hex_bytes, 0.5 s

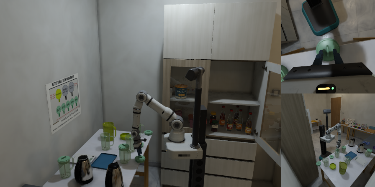R -14 1178 2031, 19 98 -7, -33 0 -94, 34. Base. Camera 1255, 0 27 96, 100 1 0

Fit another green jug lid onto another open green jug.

79D7F09287EF805855B12800800800
